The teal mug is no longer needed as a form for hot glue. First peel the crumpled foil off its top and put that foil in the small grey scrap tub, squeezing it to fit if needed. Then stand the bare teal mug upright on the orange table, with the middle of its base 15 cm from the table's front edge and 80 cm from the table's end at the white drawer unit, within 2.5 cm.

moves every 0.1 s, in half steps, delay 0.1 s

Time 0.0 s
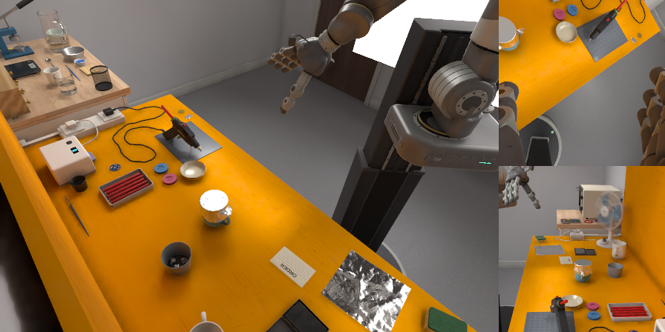C543 R532616469444580520492471595152t500408676i530590678m500590678r470590678e643496433

hold
R499504497498498499500
R495508493496494500500
R491512491494492499500
R491514491493492496500
R491512491492490498500
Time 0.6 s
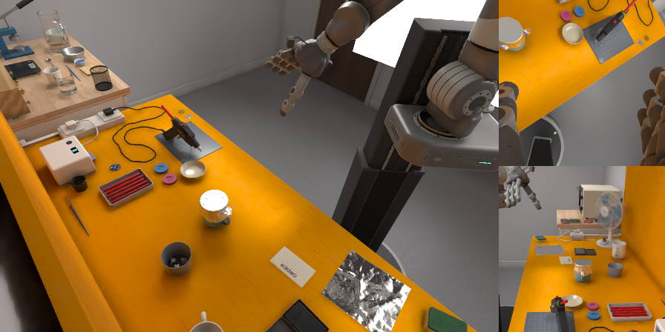C543 R531618468444582515487474596152t500408676i530590678m500590678r470590678e641496435

R491510491494490499500
R494514490492490498500
R491516491492490498500
R488514489492488498500
R488512489494488499500e455502465
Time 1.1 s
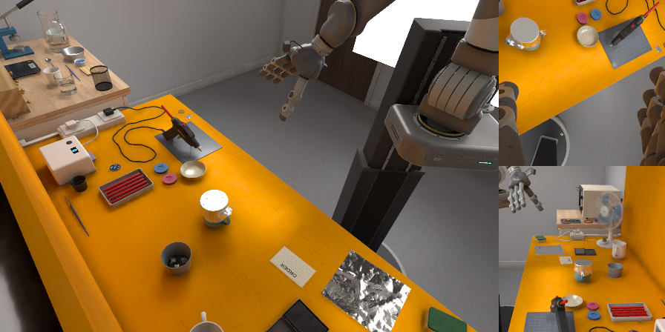C543 R529622465445583503478482596152t500408676i530590678m500590678r470590678e635497437

R488512489494490499500e454504467
R489514490491490500500e451508468
R488514489491488500500e451510472
R485518485489486499500
R478530477484478496500
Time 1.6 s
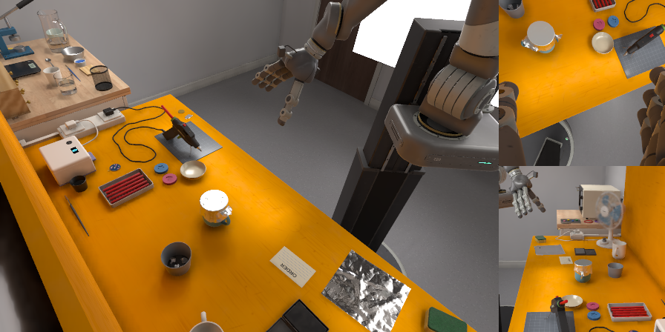C543 R525625461446584491467489594152t500408676i530590678m500590678r470590678e622498427

R472540472479472496500
R465546468475468496500
R461552462471464494500
R459558458468460492500
R456562455465456493500
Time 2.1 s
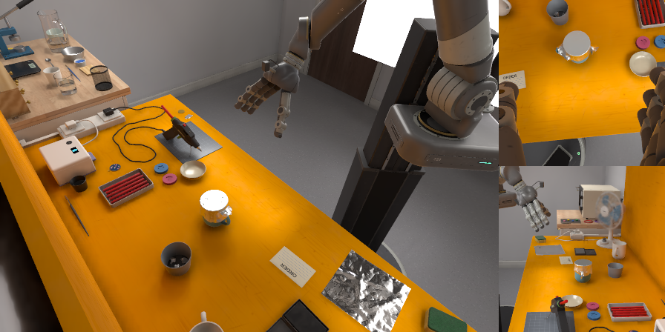C543 R516638451458580458441511580152t500408676i530590678m500590678r470590678e591510424

R454564454465456493500
R456564455467458494500
R457562453467458494500
R456560455467458494500
R459556458471462494500
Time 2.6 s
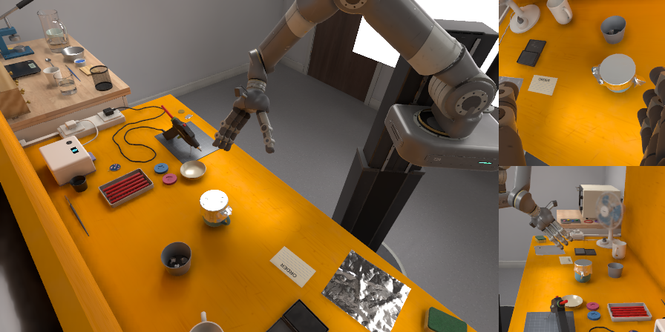C543 R504654437489562423416536541152t500408676i530590678m500590678r470590678e562538440

R467544467478472495500
R481528476486482497500
R494512490
R501502498499500502500
hold
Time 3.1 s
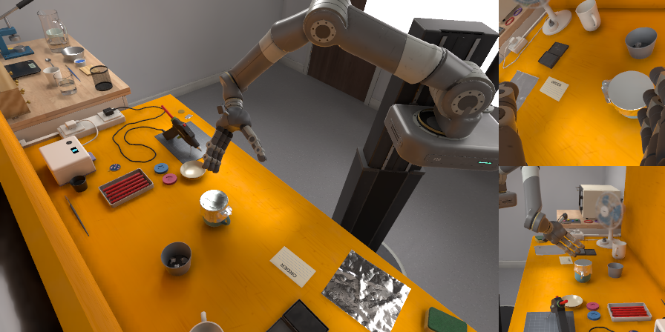C543 R498663431507550414412544518152t500408676i530590678m500590678r470590678e552560449

hold
R496504495504512502500t500506500i500494500m500494500r500494500
R494510490507526504500t500512500i500488500m500488500r500488500
R495514484510538507500i500489500m500489500r500489500
R495516484511548508500t500510499i500490499m500490499r500490499
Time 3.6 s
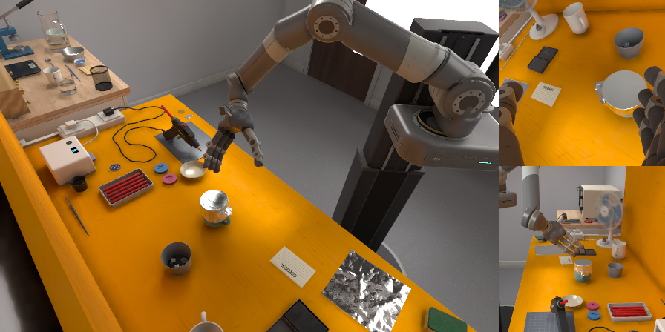C543 R497664429494553415414541532143t500416677i530581679m500581679r470581679e553557447

R494516481512552506500t500508499i500489499m500489499r500489499
R492518480514552507500t500507500i500490500m500490500r500490500
R490518479514552507500t500506500i500495500m500495500r500495500e517464428
R490518479514550507500t500505500i500499500m500499500r500499500
R492518480514548507500t500502501i500496500m500496500r500496500
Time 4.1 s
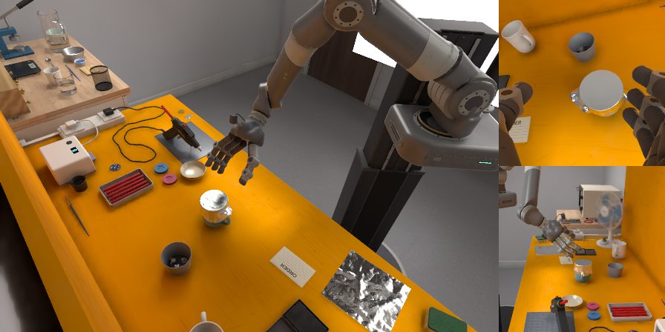C543 R493669425453560435438529573119t500426676i530569678m500569678r470569678e557544431

R492516480512546506500t500498500i500499500m500499500r500499500
R492516480511544508500t500501500i500499500m500499500r500499500
R492516480511542508500t500513501i500494501m500494501r500494501
R492516480511542506500t500504499i500501500m500501500r500501500
R490516479511540506500i500501500m500501500r500501500
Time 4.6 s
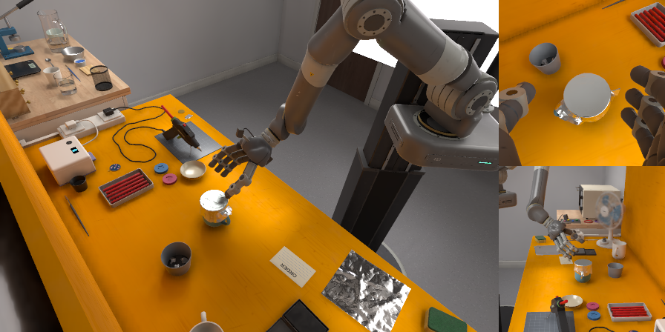C543 R491674421428562468472517595110t500432677i530565678m500565678r470565678e562541411

R490516479512540506500
R491514482510534507500e527526404
R493508487506524505500e524526424
R495508493504516502500e523528431
R498510495504512502500e535548403
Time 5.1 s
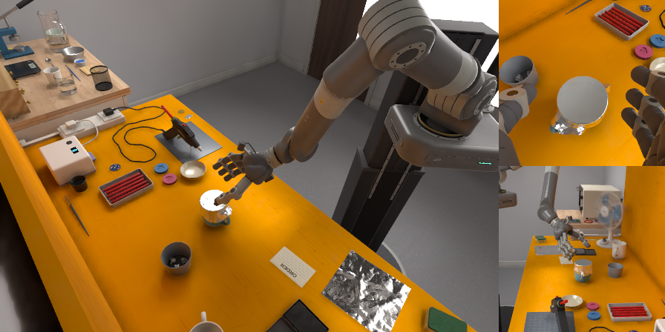C543 R489678418420560496501509600113t500431676i530567678m500567678r470567678e568546388

R497504492504510502500e548560390
R496496491503506504500
hold
hold
hold
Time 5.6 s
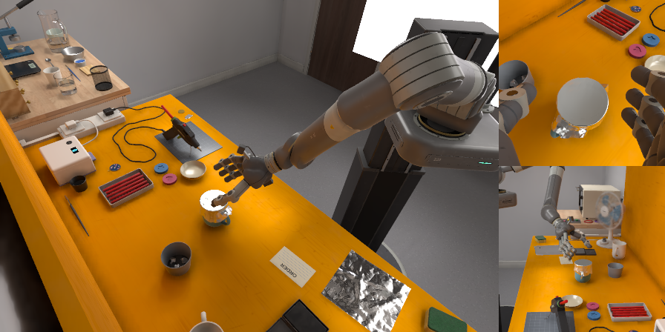C543 R488678417419559502507507599113t500431676i530567678m500567678r470567678e575556370

R500500496
hold
R498500499
R499500497
hold
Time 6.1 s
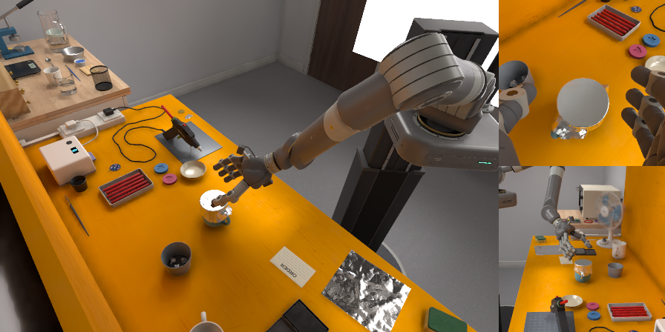C543 R488678416419559502507507599113t500431676i530567678m500567678r470567678e575556370

hold
hold
R497518501t500505500i500495500m500495500r500495500e501532480
R494538499e504566462
R490552497e512592447
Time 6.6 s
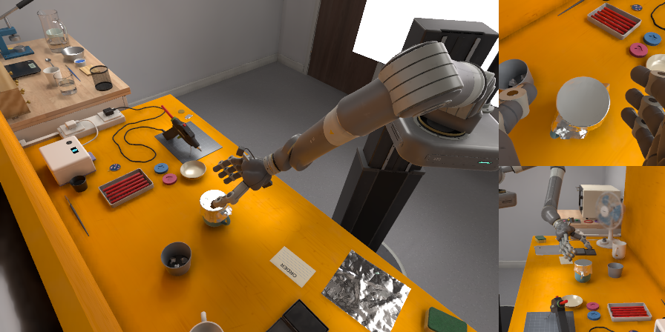C543 R487681417419559501507507599110t500432676i530565678m500565678r470565678e575558368

R489558499t500503500i500495500m500495500r500495500e523616438
R491558500i500495500m500495500r500495500e534626439
R491552500t500502500i500495500m500495500r500495500e544628446
R493546501t500503500i500495500m500495500r500495500e553632455
R493540501t500504500i500495500m500495500r500495500e559628465
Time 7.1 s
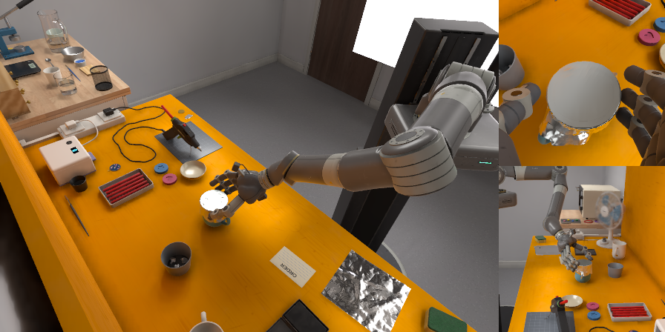C543 R484696416419559501507507599099t500436676i530558678m500558678r470558678e582589353

R494532499t500504500i500495500m500495500r500495500e552604478
R498516499t500504500i500495500m500495500r500495500e531552489
Rt500504500i500495500m500495500r500495500
Rt500504500i500495500m500495500r500495500
Rt500505500i500495500m500495500r500495500
Ri500495500m500495500r500499500
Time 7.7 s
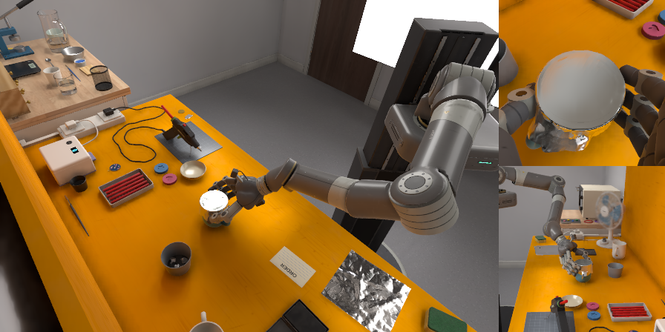C543 R483702416419559502507507599089t500441676i530550678m500553678r470551678e592610348

Rt500505500i500495500
Rt500501500i500495500
Ri500495500m500499500
hold
Rt500501500i500495500
Ri500499500
R500496500t500503501r500499500
R500484500
R500474500
R500472500t500503500
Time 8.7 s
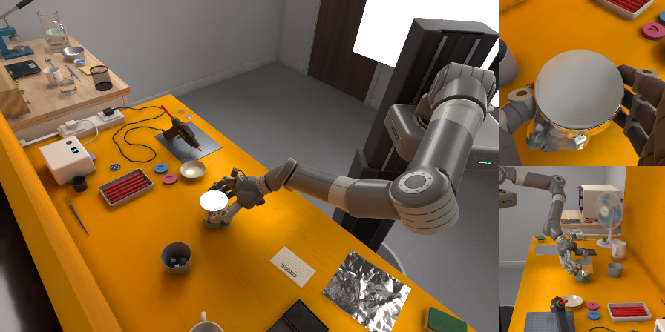C543 R483700416419559501507507599089t500441676i530548678m500553678r470551678e592609348

R501472498
R502472501
R500466500
R500454500
R500450500t500502500i500499500m500498500
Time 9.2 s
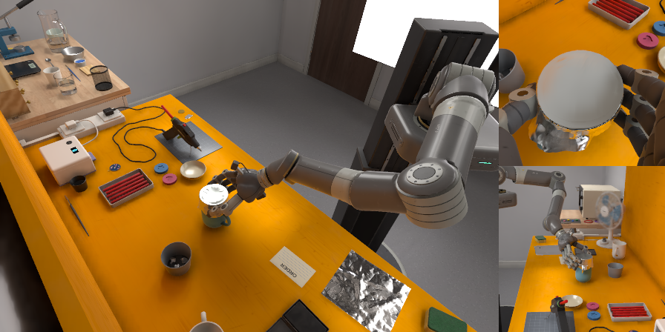C543 R484692416419558502507507599087t500442676i530547678m500553678r470551678e592602347

R498452499r500498500
R500460500
R500480500t500502500i500498500m500499500r500498500
Rm500498500
hold
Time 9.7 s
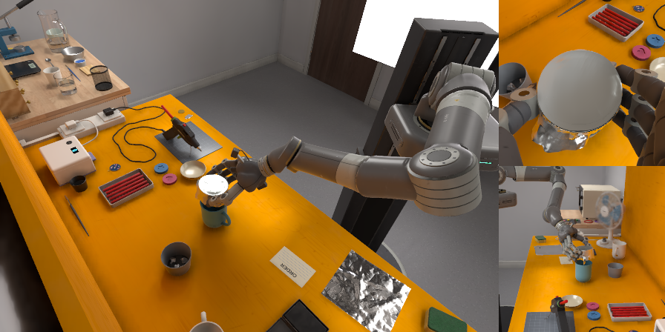C543 R484681416419559501507507599084t500444676i530546678m500551678r470549678e592593346

Rt500502500i500498500r500498500
hold
Rm500499500
R501500503t500502500i500498500m500498500r500498500
hold
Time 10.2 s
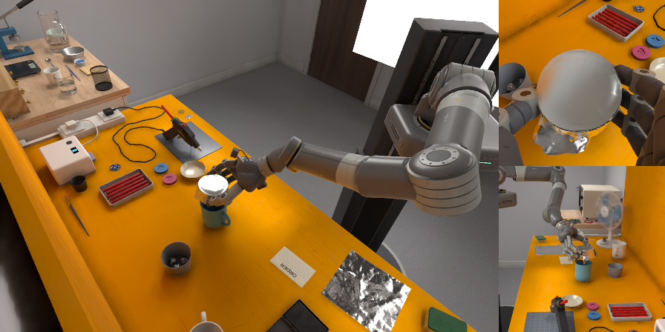C543 R483681416419559501507507599081t500446676i530544678m500550678r470547678e592593346

hold
Rt500502500i500498500m500498500r500498500
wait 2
R493492487501500498500m500498500
R482482470501498498500t500501500i500499500r500499500
R469484450502492492500
R459494436501484485500t500501500
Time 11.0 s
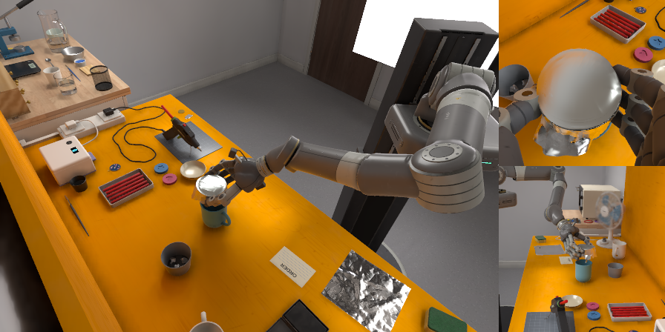C543 R482679413419559501506507600075t500448676i530542679m500546678r470545678e593590346

R454498429501480480500r500499500
R451502425502480479500i500499500
R452504423503480481500t500501500
R454510424503480481500
R455518430502482483500m500499500r500499500
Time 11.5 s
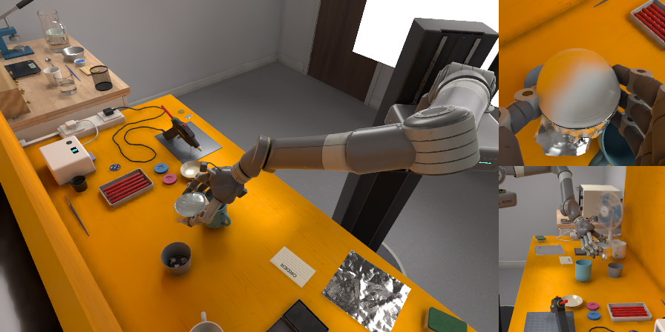C543 R469680393431572490490505599074t500449676i530541679m500546678r470544678e585575353

R457522435501484485500
R467520447502488488500
R476514460500490491500t500501500i500499500
R489508478500494496500
hold
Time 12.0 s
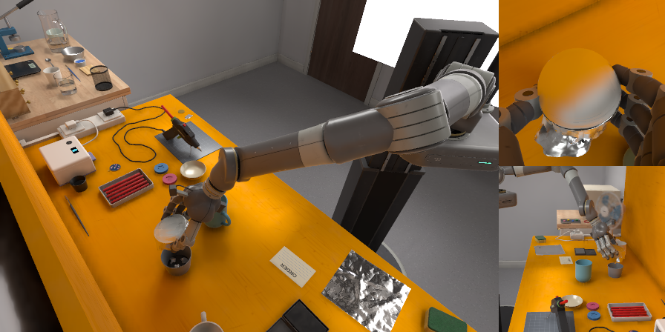C543 R459685377443580483477505597073t500449676i530541679m500545678r470544678e575573362

R500500500m500499500r500499500
Rt500501500
Rt500502500i500499500
R498510499t500505499i500497499m500497499r500497499
R496524500t500506499i500496499m500496499r500496499
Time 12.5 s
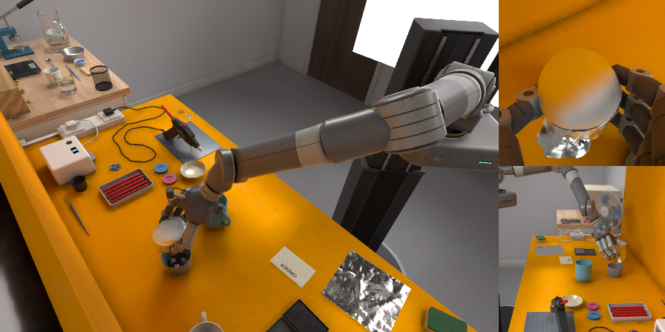C543 R458685376444581482476505597072t500450676i530540679m500545678r470543678e575574362

R494528499t500506499i500496499
R494526499t500506500i500496500m500496500r500496500
R498524499t500505500i500496500m500496500r500496500
R500522500t500505500i500496500m500496500r500496500
R500522500t500504500i500496500m500496500r500496500
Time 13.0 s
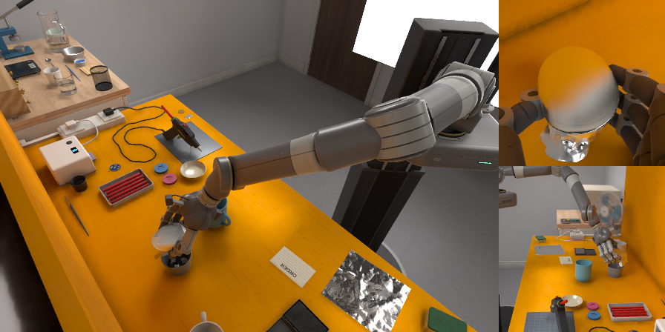C543 R457692376444581482476505597059t500457675i530535678m500540678r470538678e573579363

R500522500t500504500i500496500m500496500r500496500
R500514500t500504500i500496500m500496500r500496500
Rt500504500i500496500m500496500r500496500
Rt500504500i500496500m500496500r500496500
Rt500504500i500496500
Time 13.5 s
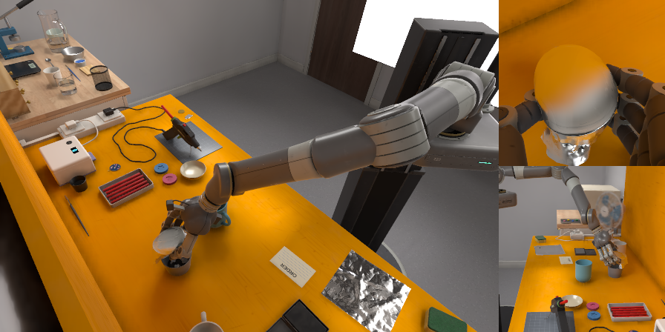C543 R457697376444581482476505597049t500462675i530529678m500534678r470532678e572583363

Rt500504499i500496500m500497500r500497500
Rt500504499m500497500r500497500
Ri500497500m500496500r500497500
Rt500503500r500497500
Ri500498500
Rt500501500
hold
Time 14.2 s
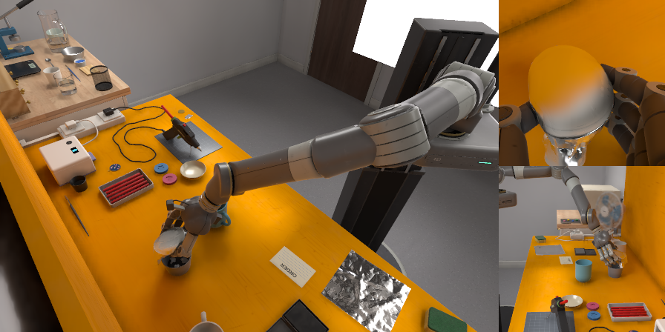C543 R457697376444581482476505597035t500469675i530522678m500528677r470526677e572583363

hold
R501500498t500492502i500508502m500507502r500507502
Rt500475503i500528503m500525503r500526503
R502500496t500462502i500536503m500538501r500538502
R502500496t500466500i500539499m500536499r500532500
R502500496t500476498i500527497r500524497
hold
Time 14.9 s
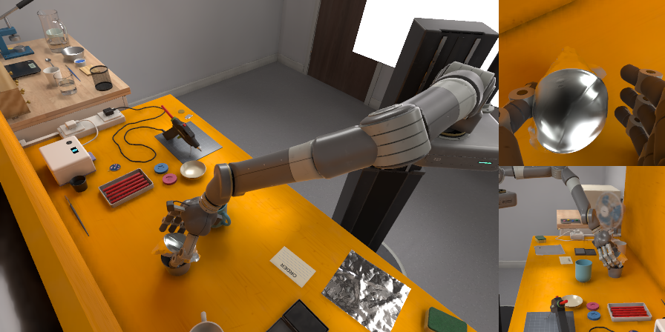C543 R457697375444581482476505597106t500435677i530560680m500564679r470561680e572583363

R502498496
hold
R500500496r500501500
R500500496
R502500496
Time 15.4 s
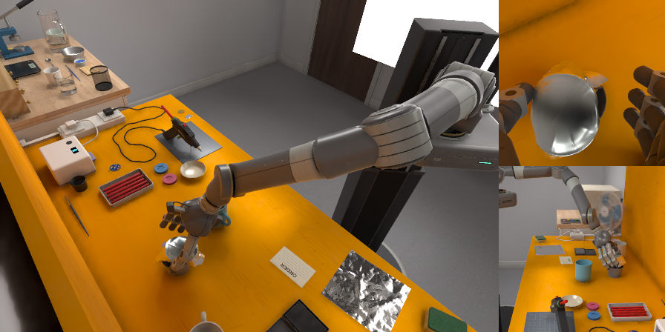C543 R457697374444581482476505597119t500428676i530570678m500570678r470570678e572583363

hold
R502500496
hold
R502494496
R502486496
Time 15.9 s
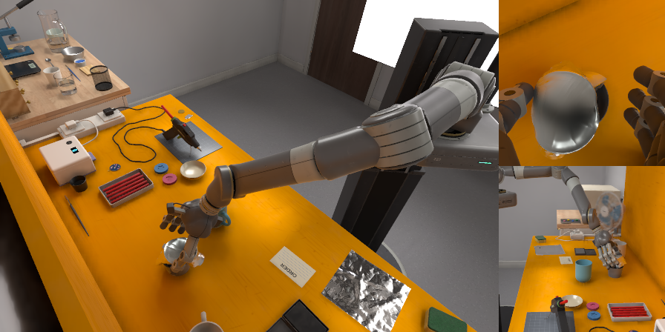C543 R458697373444581482477505597120t500427676i530570678m500570678r470571678e573583362

R504468497502500496500
R504450500505498494500
R507448508511496488500e510466498
R511456517517494480500e508482497
R499468536521494477500
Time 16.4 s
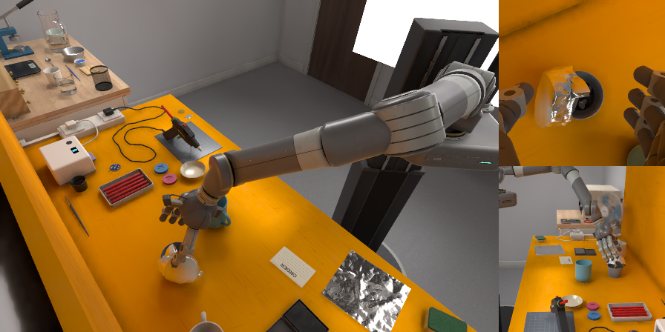C543 R459686374450585486475501597120t500427676i530570678m500570678r470571678e575575362

R483478559522496475500
R477492567518496478500
R478498556515496485500
R486500536509498491500
hold
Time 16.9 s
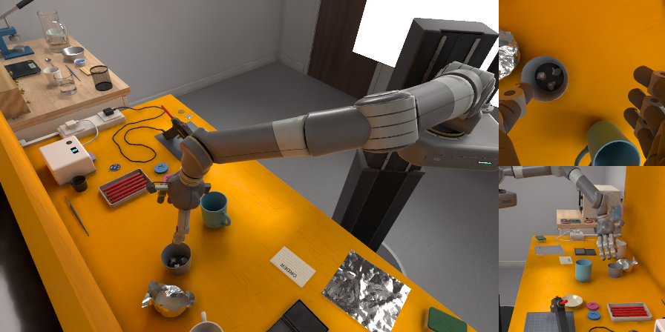C543 R456683389466594500470490595120t500427676i530570678m500570678r470571678e568579368

hold
R501500498500500500500
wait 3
Rt500498500i500504500m500501500r500504500
Rt500493502i500516498m500507501r500514498
Rt500490502i500533492m500514501r500532492
Rt500486501i500543484m500517500r500545483
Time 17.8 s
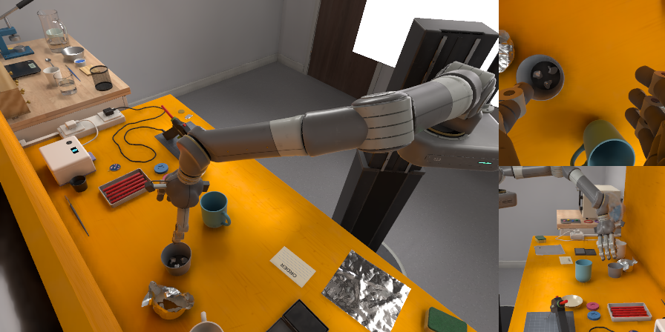C543 R455683389467595500470489595124t500425676i530575678m500572679r470575678e567580369

Rt500486499m500513499r500535485
Ri500519489r500520489
Ri500509493r500509493
Ri500507494r500507494
Rt500500499i500506495m500499500r500505496
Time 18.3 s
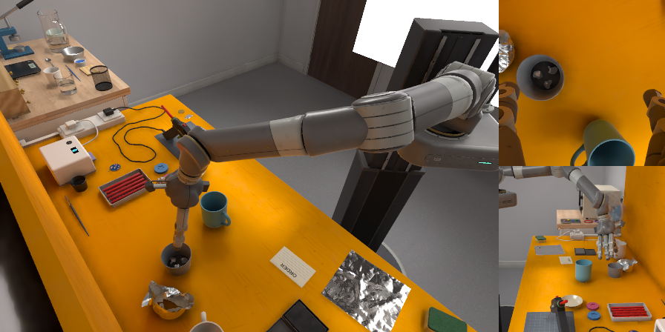C543 R455683389467594500470489595152t500408676i530619662m500591678r470619661e567580369

R502502492498496499500t500501501i500504497m500498501
R501504480497488501500t500509504i500499501m500485505r500497502
R501506467495480502500t500504500i500501500m500496500r500500501
R505510455494472503500t500508503i500498502m500488504r500498501
R506512449494470503500t500517505i500494505m500473505r500496504
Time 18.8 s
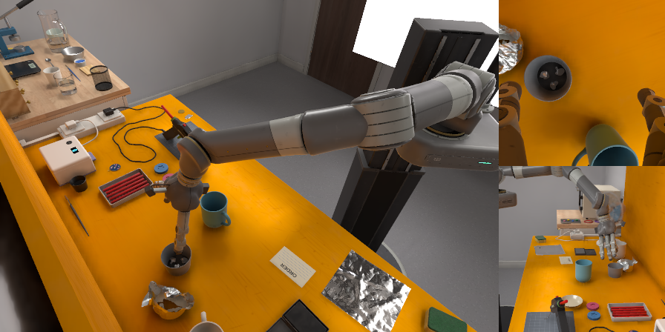C543 R456684385467594495462492592146t500413678i530623658m500582681r470622659e567578370

R504512448492470503500t500498498i500501500m500504498r500502499
R504512448490468502500t500504500i500499501m500494500r500499501e494496512
R504512448490468502500t500511502i500495504m500484501r500495504
R505512446492468503500t500497498i500502499m500504498r500501499
R504512448492468503500t500492496i500503497m500516495r500504497
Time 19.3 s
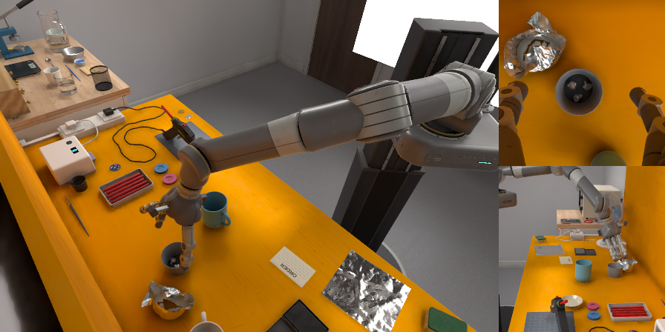C543 R457687370469593478436496577126t500420679i530621660m500570683r470621660e565577373

R506512449492468503500
R504512448491468504500
R504512448490470502500
R505512451490470502500r500501499
R503510459492474503500t500499500
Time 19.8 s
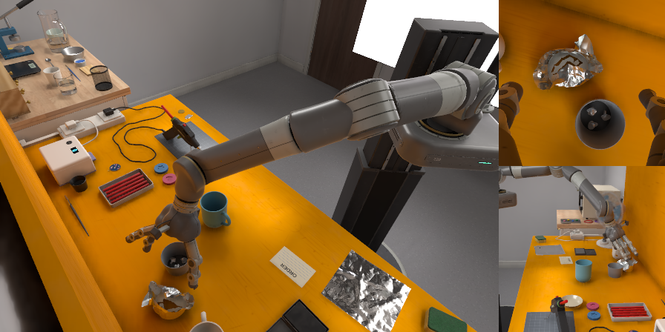C543 R458691355476590463415499553148t500413676i530624657m500585678r470624658e561580378

R501506467495482502500
R501504480497490501500
Rr500502498
hold
hold
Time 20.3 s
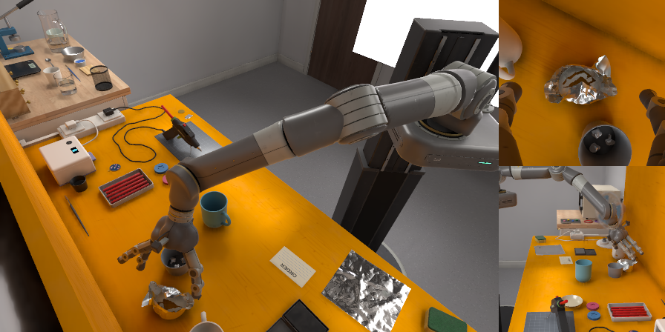C543 R459692347481588456408500540150t500412676i530624657m500585678r470623658e559584380

R500502500
R499520497
R497540494
R496554491
R496558491
